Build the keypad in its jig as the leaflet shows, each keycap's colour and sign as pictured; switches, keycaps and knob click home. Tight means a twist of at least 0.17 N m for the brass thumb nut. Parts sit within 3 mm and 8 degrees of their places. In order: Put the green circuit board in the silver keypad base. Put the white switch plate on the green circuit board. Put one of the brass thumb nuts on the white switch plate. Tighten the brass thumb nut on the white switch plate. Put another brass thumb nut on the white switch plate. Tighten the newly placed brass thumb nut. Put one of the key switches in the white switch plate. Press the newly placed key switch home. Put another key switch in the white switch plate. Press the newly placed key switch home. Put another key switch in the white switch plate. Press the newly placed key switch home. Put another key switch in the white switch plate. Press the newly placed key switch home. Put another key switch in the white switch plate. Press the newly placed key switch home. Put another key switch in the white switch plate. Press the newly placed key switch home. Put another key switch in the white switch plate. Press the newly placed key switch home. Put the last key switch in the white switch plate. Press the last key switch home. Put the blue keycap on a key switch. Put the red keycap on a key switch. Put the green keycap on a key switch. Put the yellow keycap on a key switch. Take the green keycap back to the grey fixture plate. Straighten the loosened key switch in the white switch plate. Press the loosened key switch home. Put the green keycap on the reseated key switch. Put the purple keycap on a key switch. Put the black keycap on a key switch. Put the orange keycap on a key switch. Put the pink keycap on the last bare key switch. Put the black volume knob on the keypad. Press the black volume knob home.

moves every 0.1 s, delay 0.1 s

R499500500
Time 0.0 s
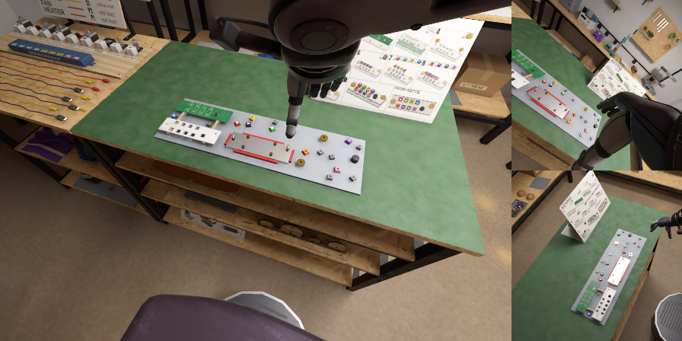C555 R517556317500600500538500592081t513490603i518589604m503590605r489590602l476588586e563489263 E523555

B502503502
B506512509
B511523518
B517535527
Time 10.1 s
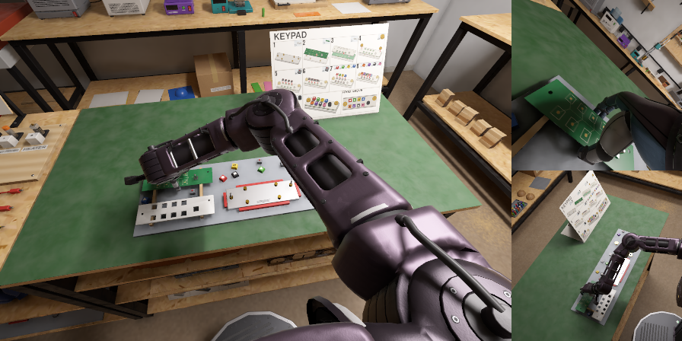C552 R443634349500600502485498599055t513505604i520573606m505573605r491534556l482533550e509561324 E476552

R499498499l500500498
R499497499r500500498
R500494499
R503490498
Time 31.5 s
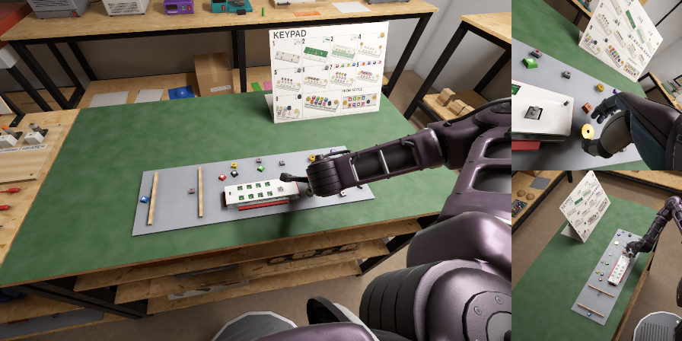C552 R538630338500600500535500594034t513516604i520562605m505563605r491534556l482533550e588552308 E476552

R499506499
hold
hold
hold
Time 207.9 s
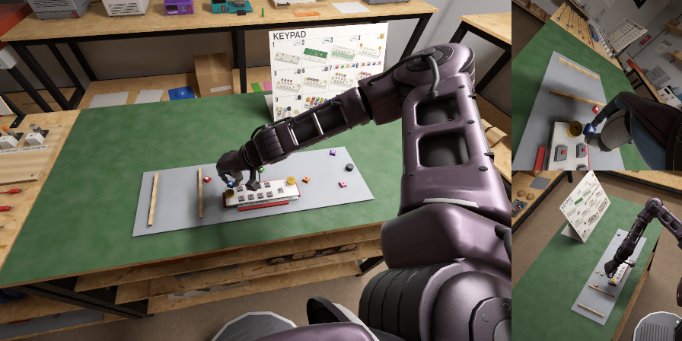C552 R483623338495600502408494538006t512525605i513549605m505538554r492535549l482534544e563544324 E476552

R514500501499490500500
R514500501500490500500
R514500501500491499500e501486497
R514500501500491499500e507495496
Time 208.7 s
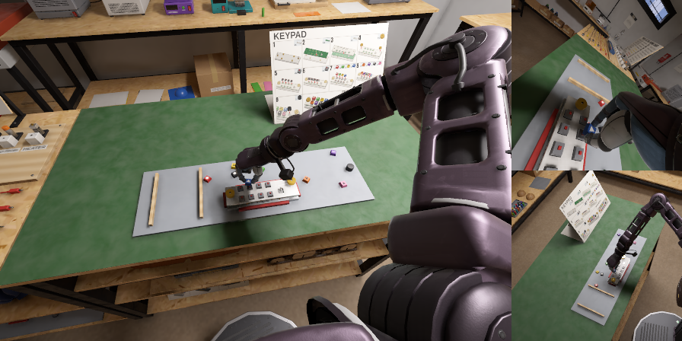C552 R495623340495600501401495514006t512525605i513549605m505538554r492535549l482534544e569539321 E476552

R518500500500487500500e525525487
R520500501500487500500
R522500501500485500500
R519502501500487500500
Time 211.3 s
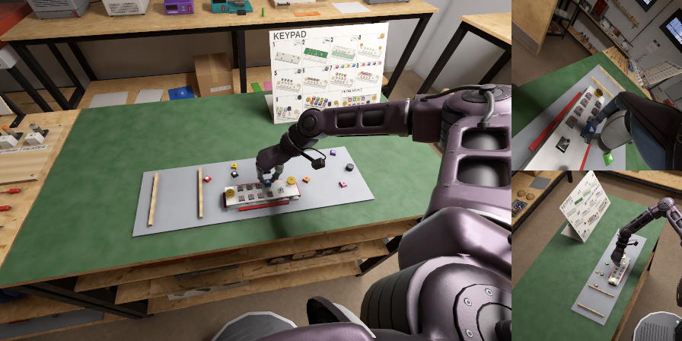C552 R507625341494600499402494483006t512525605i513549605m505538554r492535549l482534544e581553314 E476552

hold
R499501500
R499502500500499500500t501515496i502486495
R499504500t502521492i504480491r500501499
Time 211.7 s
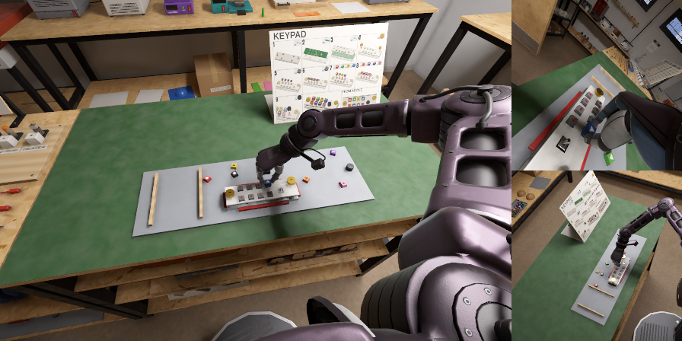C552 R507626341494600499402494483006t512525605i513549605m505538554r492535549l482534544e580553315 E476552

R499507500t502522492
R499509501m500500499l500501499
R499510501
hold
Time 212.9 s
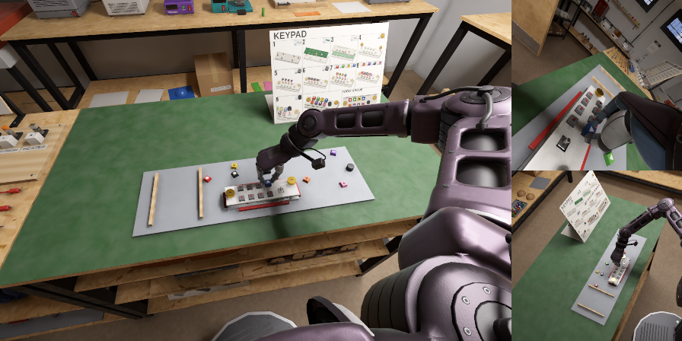C552 R508625341495600499402494482005t512526605i513548605m505538553r492536548l482535543e581553314 E476552

hold
R499499499t501511497i502490497
Rt500501500i500500501
R499497499t500498500i500502500
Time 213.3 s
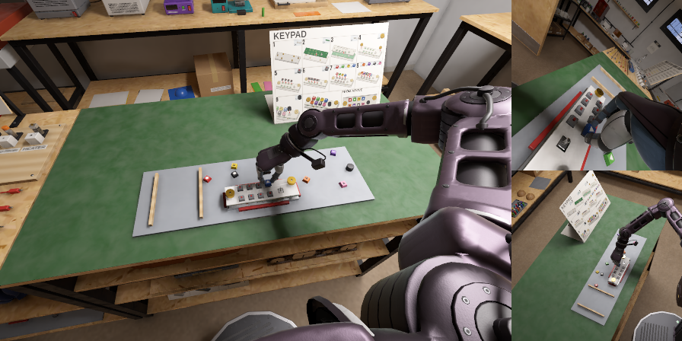C552 R507626341494600499402494483005t512525605i513549606m505538553r492536548l482535543e581553314 E476552

R499495499t500496500i499503499
R499493499t500492500i499509499m500500502r500500501l500500501
R499492499500499500500t500494500m500501503r500498503l500500503
R495492500500496500500t501498499m500500504l500499503
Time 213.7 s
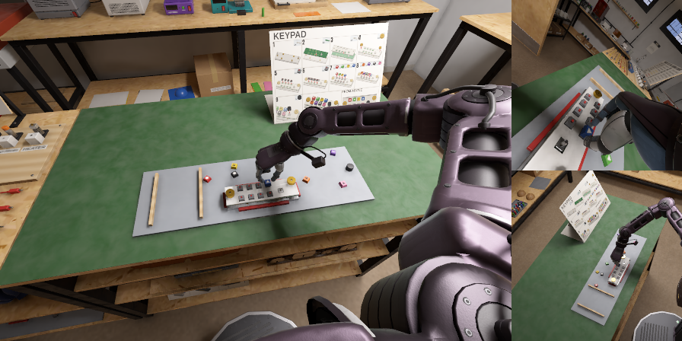C552 R507624341494600499402494482014t512520605i513555605m505538554r492536548l482535543e581553314 E476552

R489493502500492499500m500497505r500498504l501498505
R476497507500485499500m500498504r500500505e471501519
R463501511501477500500t500501500m500500504r500500504l500500502e454504527
R451505514500469500500m500501503l500500501
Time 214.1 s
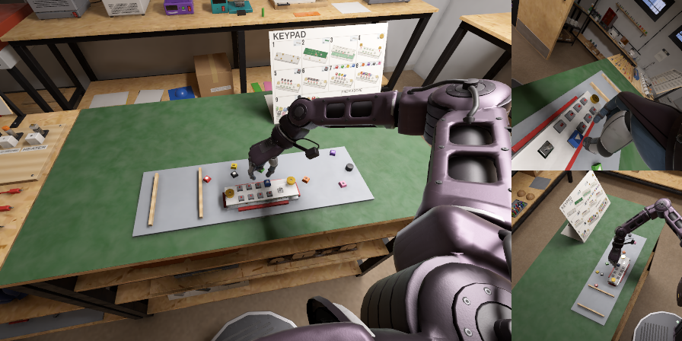C552 R501622343495600498405495468016t513519604i512559605m505536559r492534554l482533548e576553318 E476552

R446507515500465500500m500500502l500500501
R447508514500466500500m500500502r500500501
R454509511501470500500
R467512507501479500500
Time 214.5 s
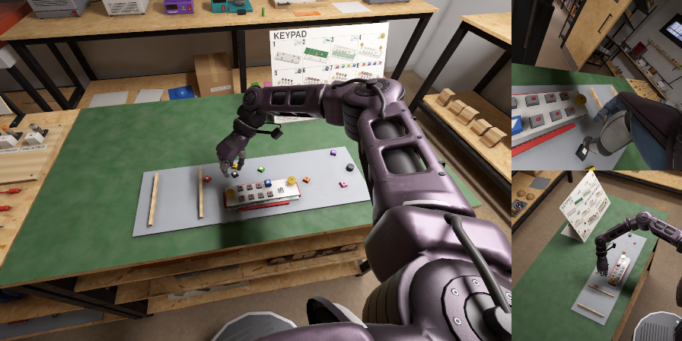C552 R482624349496600495429494430015t513520604i512559605m506536562r492534555l482533549e548558328 E476552

R481513504501487500500
R492509502l500499501
R498503500501498500500
hold
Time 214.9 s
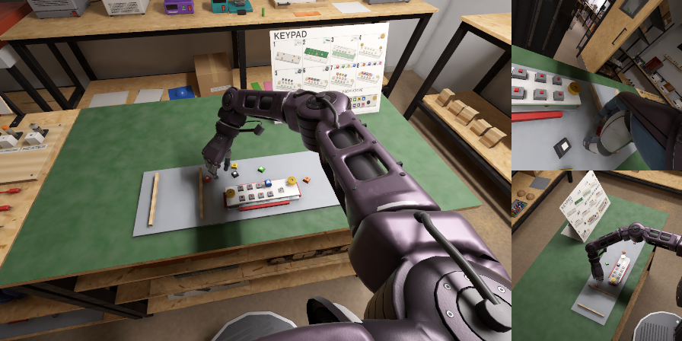C552 R475629351496600495442494419015t513520604i512559605m506536562r492534556l482533550e530564328 E476552

hold
hold
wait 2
Re500505500
R499499499500501500500t500502500i500497500
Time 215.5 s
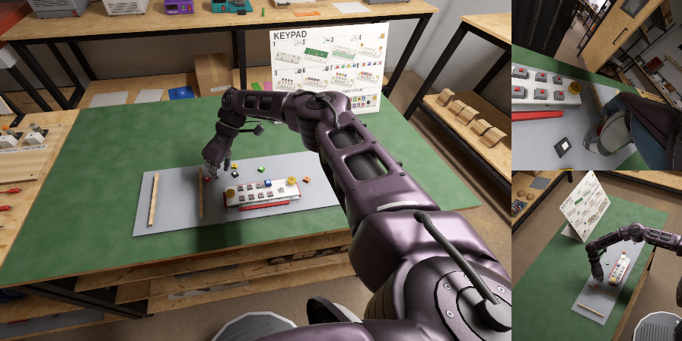C552 R475629351497600496442495419015t513520604i512559605m506536562r492534556l482532550e530564328 E476552

R499497499500504500500t500508498i501491498m500500498r500500499l500501499
R498496499500509500500t500503499i500496499m499500500
R496496499500517500500t501510498i502491498m500500498r500500498l500501498
R495497499500526500500t500497501i500504501m500500501r500500501l500500501
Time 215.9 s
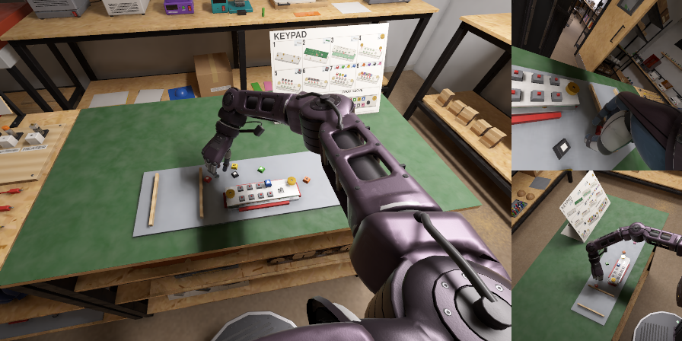C552 R474628351496600496437494422007t513525603i513553604m505536561r492534555l482533550e532565328 E476552

R493497498500535500500
R491498498501543500500
R489499498501549499500
R490499497500546500500e519474500
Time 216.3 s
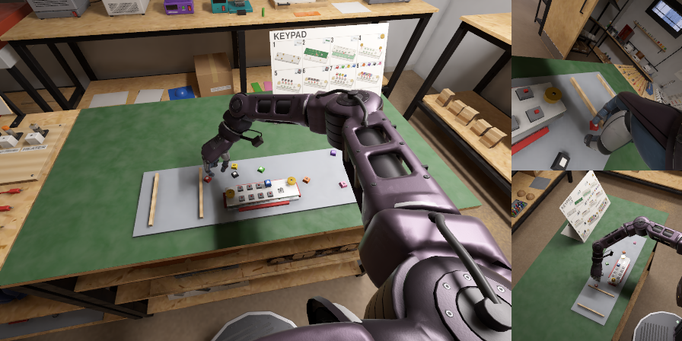C552 R472628351496600498410495457011t513523604i513556605m505536562r492534556l482533550e544563328 E476552

R492499497500532502500e507474501
R495499498500518502500
R497500499500511500500
R498500498500510500500
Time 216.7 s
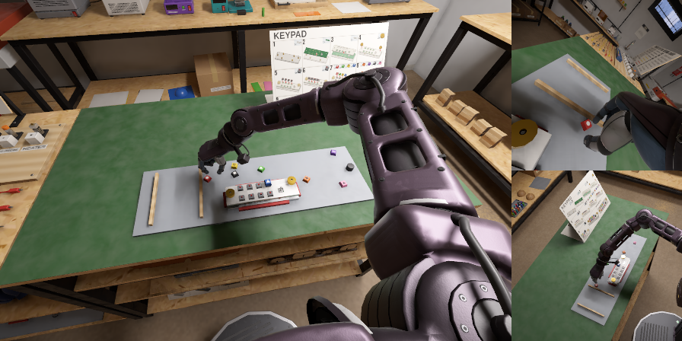C552 R469627351495600500400495502012t513522604i513557605m505536562r492534556l482533551e548554329 E476552

R498500498500510500500
R497499498500510500500
R497499499501510500500
R498499500501510499500e480476500
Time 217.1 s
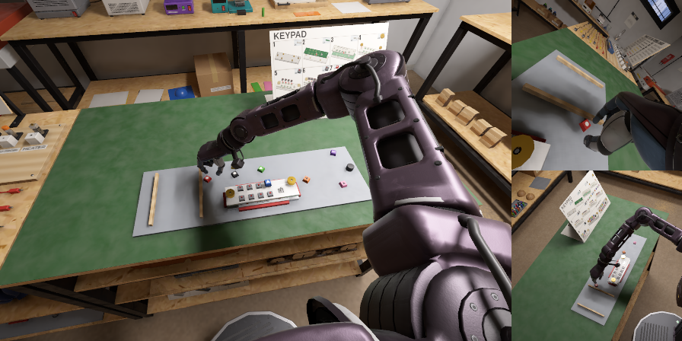C552 R468628350495600500401495515012t513522604i513557605m505536562r492534556l482533551e544547329 E476552

R498500498500510499500e485482499
R497501496499509500500
R496500496499511500500
R496501498500522500500
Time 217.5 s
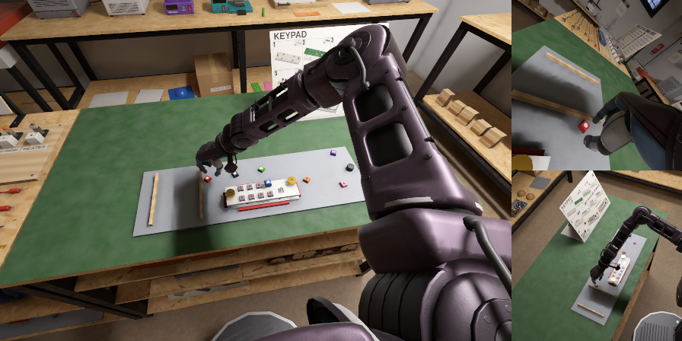C552 R467628350495600501404495528012t513522604i513557605m505536562r492534556l482533551e540541329 E476552

R494500500501533500500
R493499502502536500500
R492499501502531501500
R494501499501522501500
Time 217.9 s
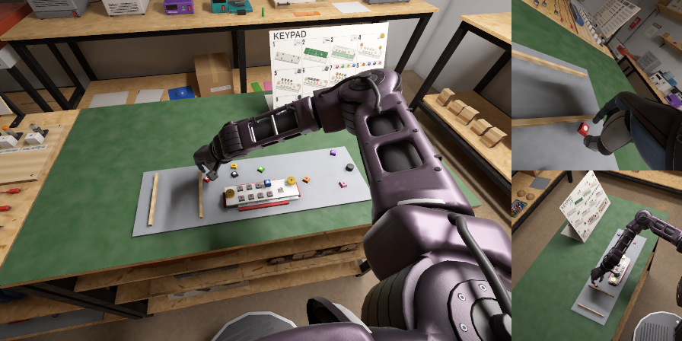C552 R465628350496600502420496560012t513522604i513557605m505536562r492534556l482533551e546556328 E476552

R496502498500513500500
R498502499500506500500
R499501499
hold
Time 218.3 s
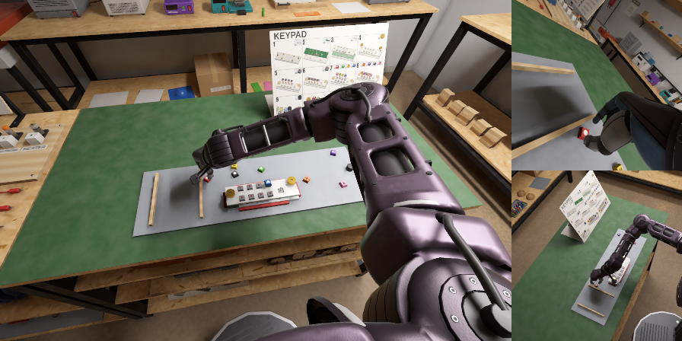C552 R464629350496600504435495576012t513522604i513557605m505536562r492534556l482533551e544561328 E476552

hold
hold
R500506498
R500512498
R500514498
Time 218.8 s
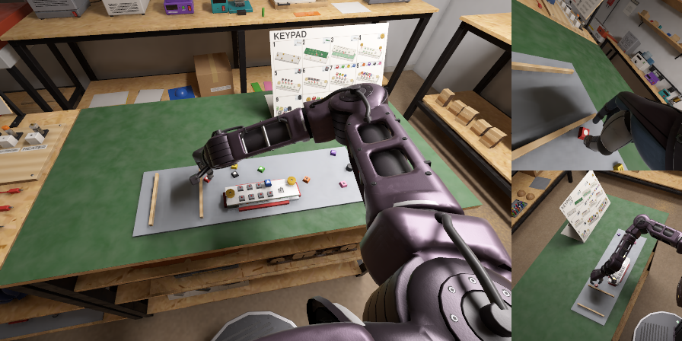C552 R464629350496600504436495576012t513522604i513557605m505536562r492534556l482533551e544561328 E476552

R499511499
R499506499
hold
hold
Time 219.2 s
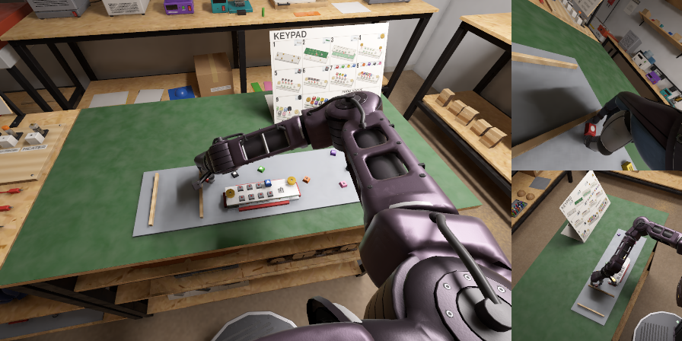C552 R464634350496600504435495576012t513522604i513557605m505536562r492534556l482533551e543564328 E476552

Rt500505500i500496500
hold
Ri500496500
Rt500505500i500496500
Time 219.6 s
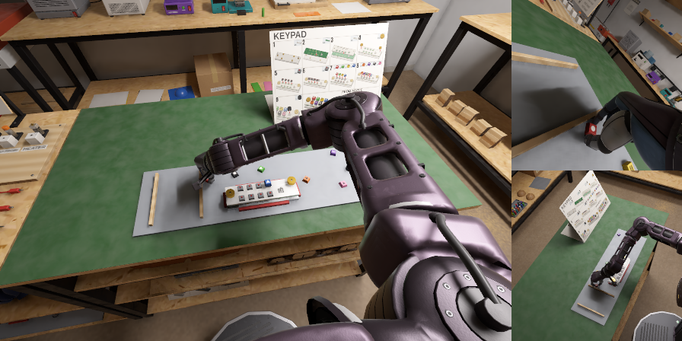C552 R464634350496600504435495576008t512525604i513554605m505536562r492534556l482533551e543564328 E476552

Rt500504500i500496500
Rt500503500i499500500
Rt501505499i501496499r500500499l501500499
Rt501508497i501493497m500500497r500500497l501500498
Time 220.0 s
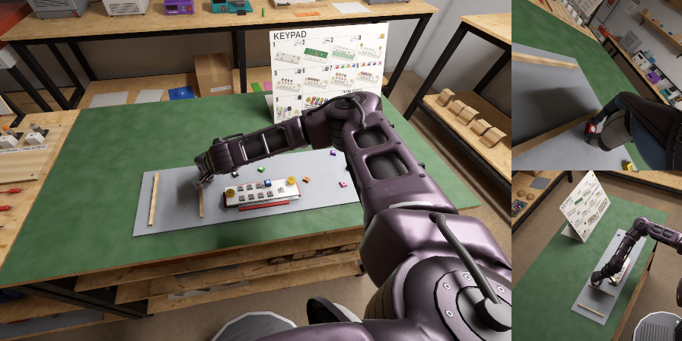C552 R464634350496600504435495576006t512526605i513553606m505536562r492534556l482533551e543564328 E476552

R500499499
R503489497500503500500t501509498i501492498l500500498
R508478495500506500500m500500497r500500498l500500498
R518475490500514500500t500508498r500500498l500500498e513487500
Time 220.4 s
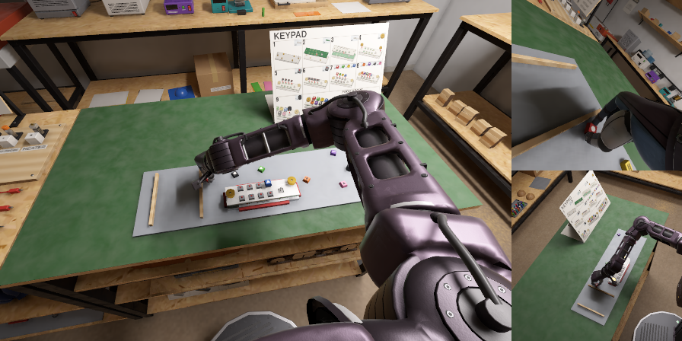C552 R465632349496600504437495578004t513527604i513552605m505537560r492534553l482533548e544564328 E476552

R527480485500521500500m500500497r500500498l500500498
R536487481500528499500
R539490479500532499500m500500497r500500498l500500498e512492499
R538494479500531499500e501477502
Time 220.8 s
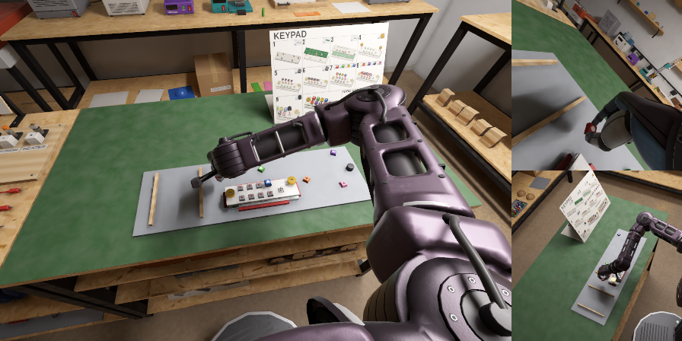C552 R476624344498600504463495593004t512527604i513552605m506537556r492534551l482533546e550561328 E476552

R533496482500527499500
R524500487500520499500m500501499r499501499l500501499
R515502492500513499500e484469503
R507501496e486479501
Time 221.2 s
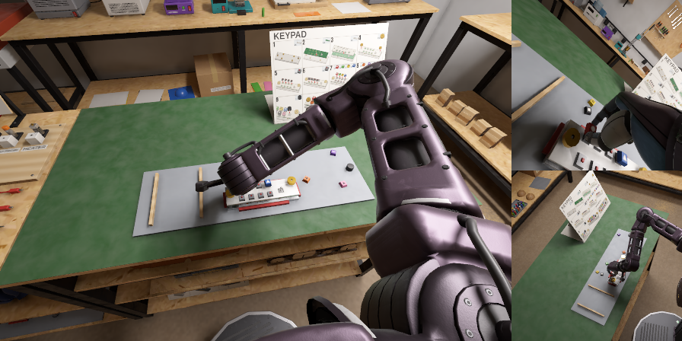C552 R488624338499600505495495600005t512527604i513552605m506537554r492534549l482534544e549552328 E476552

R502500499500502499500
R500500499r500501499
hold
hold
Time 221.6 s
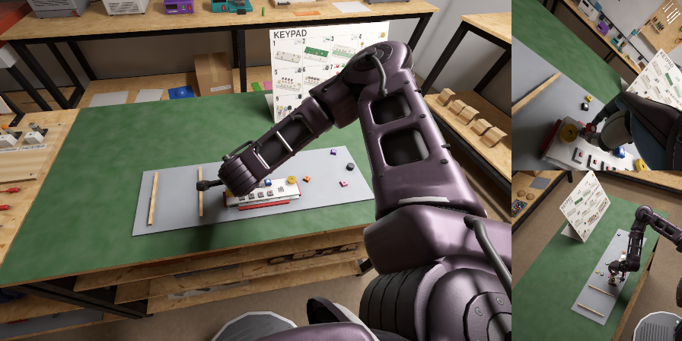C552 R489623338500600505498495600005t512527604i513552605m506538554r491535549l482534544e545545329 E476552

R499501498
Re495496500
R499502498
R499502499e493495500
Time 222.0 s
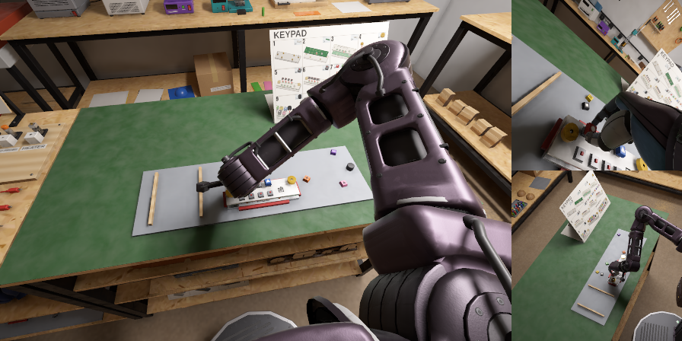C552 R489624338500600505498495600005t512527604i513552605m506538554r491535548l482534544e545545329 E476552

R500503499e495498500
R500502499e497499500
hold
hold
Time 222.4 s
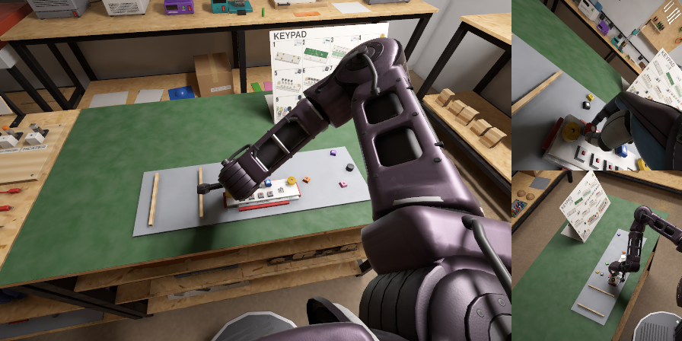C552 R489626337500600505498495600005t512527604i513552605m506538554r491535548l482534544e543545329 E476552

hold
R500501499t501512496i502487495
R500502499t502518493i504481492
R500504499t502519493i504480492r500501499l500501499
R501506499m500500499
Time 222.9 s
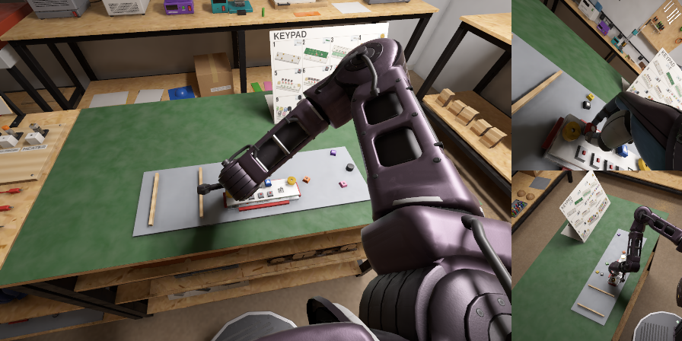C552 R489626338500600505498495600004t512528604i515551605m506538554r491535548l482534544e543545329 E476552

R500508499
R500509499t505518493i491483492
R500509499
R501508500t508519493
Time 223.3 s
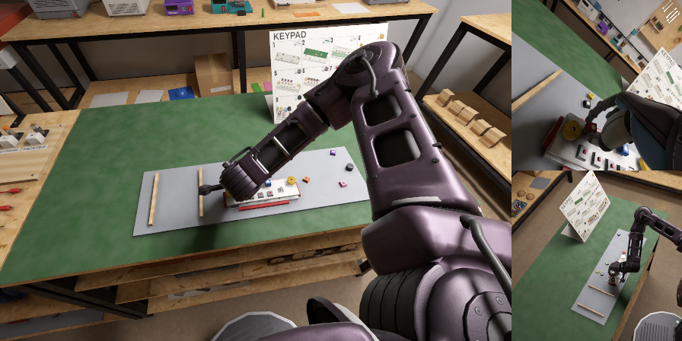C552 R489627338499600506498494600002t511529604i523549605m506538553r491536547l482535543e543546330 E476552

R502503500i501481492
R502498499t508520493i503482493
R501496499
R500494499
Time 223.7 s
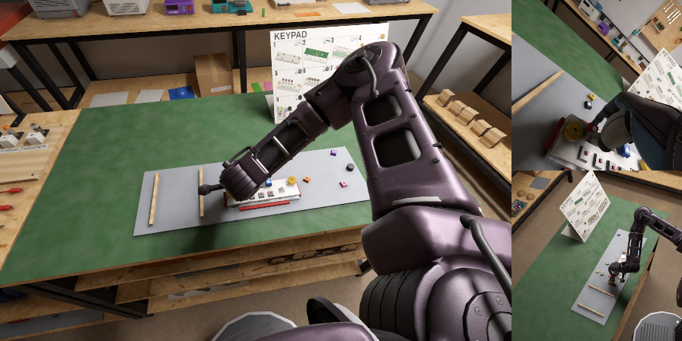C552 R489626338500600505498495600004t513527604i513551605m506538553r491536547l482535543e543546329 E476552

hold
hold
hold
hold
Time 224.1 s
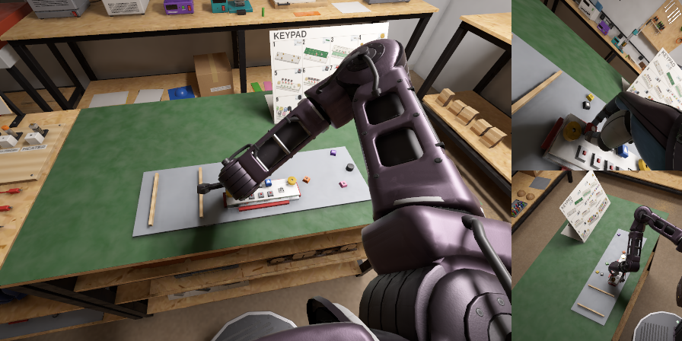C552 R489625337500600505498495600004t513528604i513551605m506538553r491536547l482535543e543545329 E476552

R499499498t502510497i501491497
R499500498t500501500i500500501
R499498498t500498500i500502500
R500495499t501496500i500504500
R500492499t501492500i500507499m500500502r500500501l500500501
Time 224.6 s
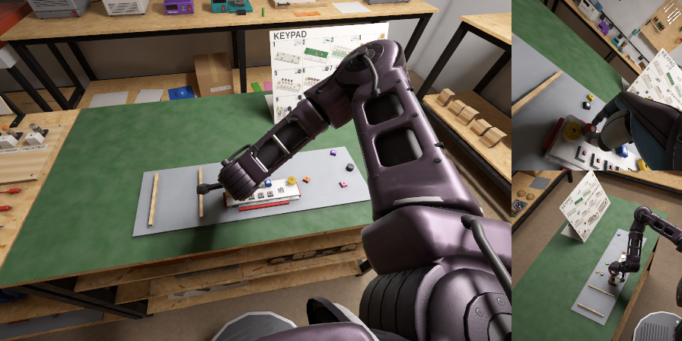C552 R489625337500600505498495600007t513526605i513553606m506538553r491536547l482535543e543545329 E476552

R500491499t500493500m500500503r500499504l501498503e501491499
R502492502500502500500t500496500i500504500m500500505r500499503l500499503
R504494506500506500500i500501500m500500505r500497504l500498504
R510497515500512500500m500500505r500499503l500499503e500490499
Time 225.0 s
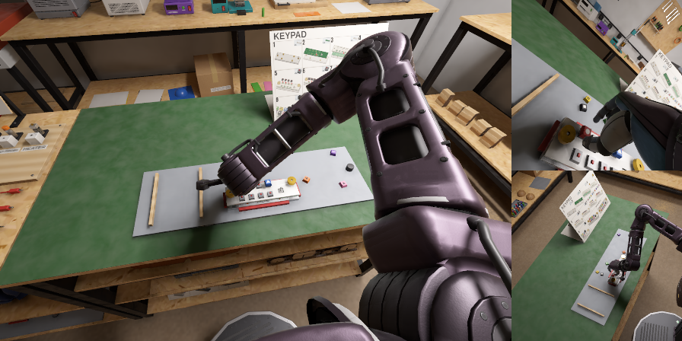C552 R490622338500600505500495600016t513520605i513559605m506537557r492535551l482534546e544542329 E476552

R516500523500519500500m500499504r500499503l501499503e499490499
R521503531500524500500m500500502e500497499
R523506535500527499500m500500501r500500502e503505500
R523508534500527499500m500500501l500500501e502509501
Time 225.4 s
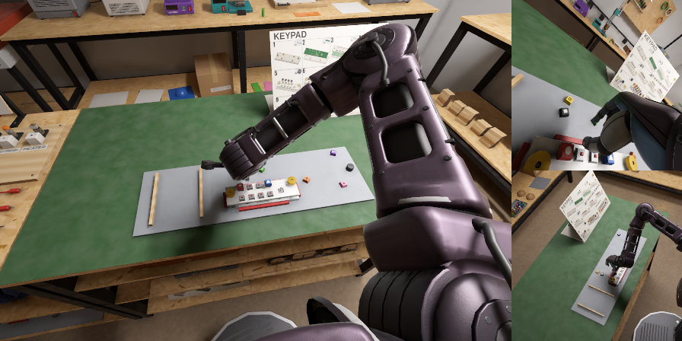C552 R496623348501600504526495597016t513519605i513559605m506537561r492534554l482533549e544540328 E476552

R520510529501523499500e499511502
R514512520501517500500r500500501e497512502
R508513512501510500500
R503509504
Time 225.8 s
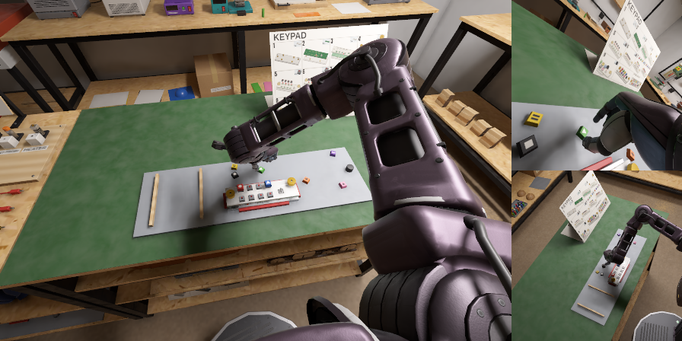C552 R503628359502600504552495585016t513519605i513559605m506537562r492534555l482533550e544545329 E476552

hold
hold
R499499499500501500500
hold
R499499499500500500500
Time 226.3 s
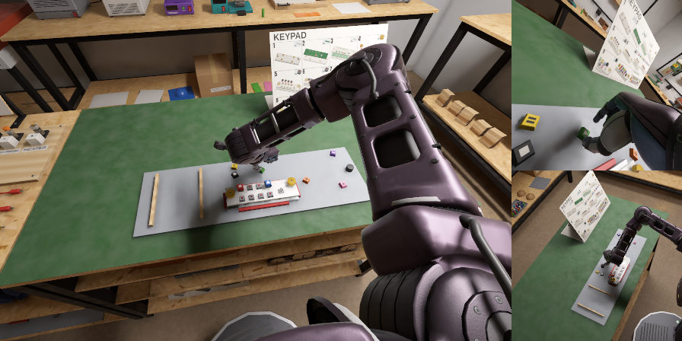C552 R504630360503600504554495584016t513519605i513559605m506537562r492534556l482533550e543547329 E476552

R500503499500500500500
R500508499500502500500
R500512499
R499513499501502500500
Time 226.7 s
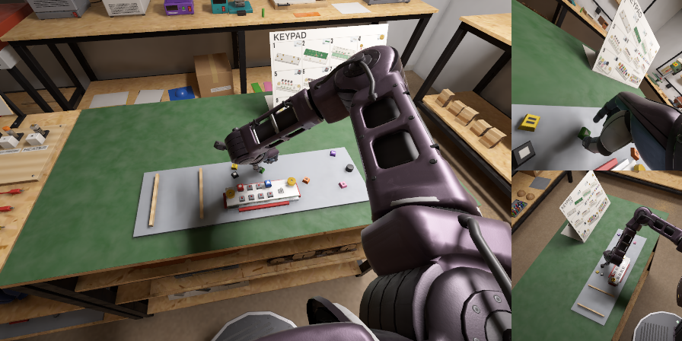C552 R504631360503600504555495584016t513519605i513559605m506537562r492534556l482533550e543548329 E476552

R499509499
hold
hold
Rt500505500i500495500
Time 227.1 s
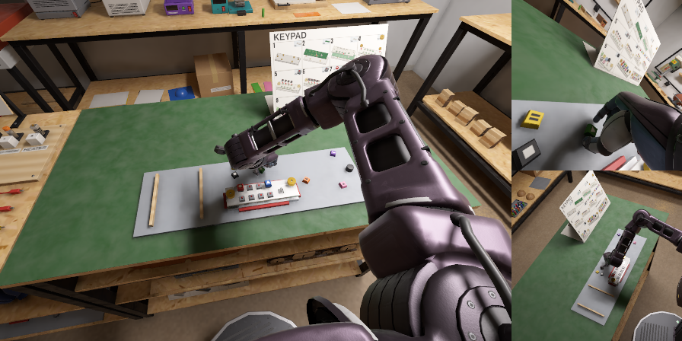C552 R504635360503600504556495583016t513520605i513559605m506537562r492534556l482533550e542550329 E476552

R500500499
Ri500495500
Rt499506500i500495500
Rt499505500i500495500
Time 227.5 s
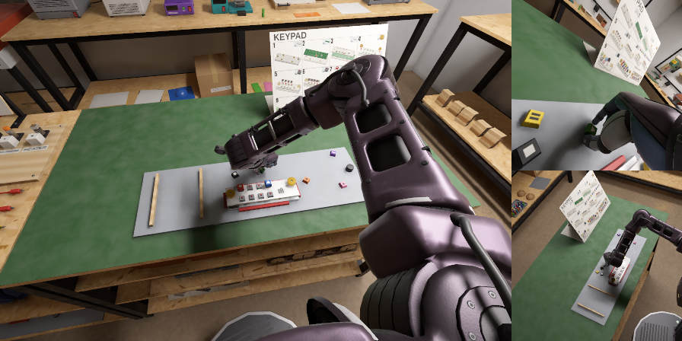C552 R504635360503600504556495583011t513522605i513554605m506537562r492534556l482533550e542550329 E476552

Rt499506500i500495500
Rt500508499i501494500
Rt500509499i501497500
Rt500508498i501495498
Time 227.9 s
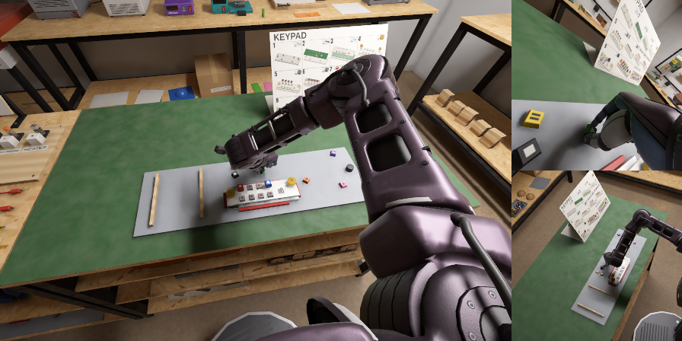C552 R504635360502600504556495583007t513524606i513550606m506537562r492534556l482533550e542550329 E476552

Rt500511497i501492497m500500497r500500498l500500498
R500499499500499499500l501500498
R498489494500495499500t500512496i501490497r500500497
R495479488500488500500t501511497m500500497l501500498e509482498
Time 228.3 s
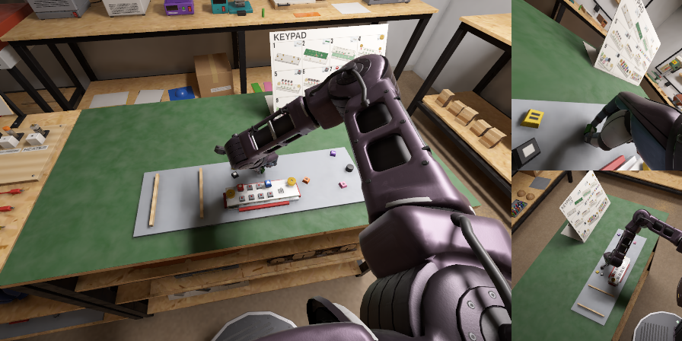C552 R504634360503600504555495583005t512526605i513550606m506537560r492534554l482533548e542550329 E476552

R490476476500476500500r500500498e514477497
R485479466500465500500e516478496
R483485459500459500500m500500497r500500498l500500498e516485495
R483490460500459500500e516489495
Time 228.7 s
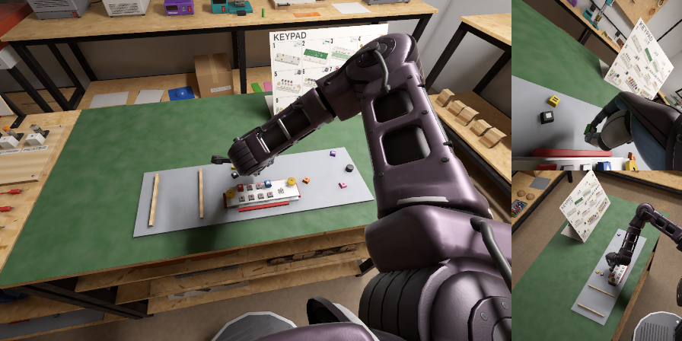C552 R500626350501600505523495597005t512526605i513550606m506537557r492533552l483533547e546543328 E476552

R487495469500469500500
R491499480499480500500r500501498l500501499e510503498
R495501490499490500500
hold
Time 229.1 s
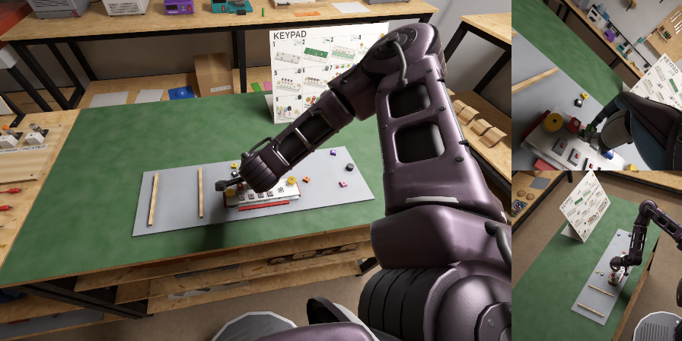C552 R495624339500600505485495599005t512526605i513550606m506537555r492534550l482533545e551540327 E476552

hold
hold
R499501499500501500500
R500502499500502500500
R500503499
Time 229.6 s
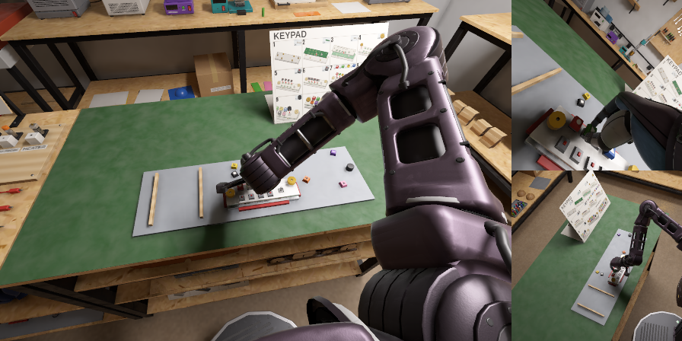C552 R495624339499600505484495599005t512526605i513550606m506537555r492534549l482534545e552540327 E476552

R499503499
R499503499
R499502499
hold
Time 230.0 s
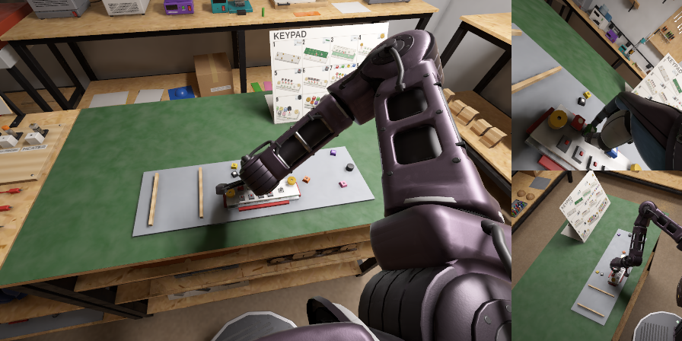C552 R495625339499600505485495599005t512526605i513550606m506537555r492534549l482534545e551542327 E476552

hold
R500501499t502512497i502488496r500501499l500501499
R500502499t503518494i504482493
R500505499t503522492i504478490m500501499
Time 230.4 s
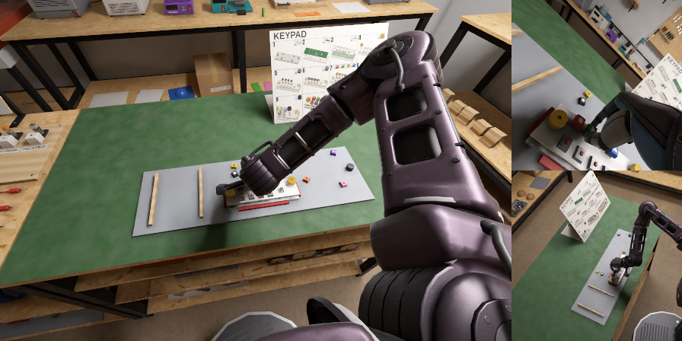C552 R495625339499600505485495599005t513526605i513550606m506537555r492535549l482534544e551542327 E476552

R500507499m500501498r499501499
R500509499t504522492l500500499
R501510500t506522492e503512500
R502510500
